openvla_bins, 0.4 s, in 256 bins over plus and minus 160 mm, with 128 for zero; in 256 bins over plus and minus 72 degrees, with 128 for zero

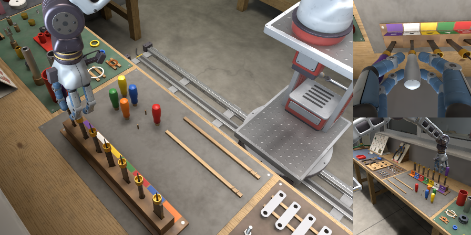R -255 -25 787, -13 71 69, 69 57 -45, 24, tips 19 -20 146, 18 19 146, -18 19 146, -18 -20 146. Camera 786, 0 -63 -78

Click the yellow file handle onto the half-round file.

128 123 122 128 128 128 50 128 128 128 128 128 128 128 128 128 128 128 128
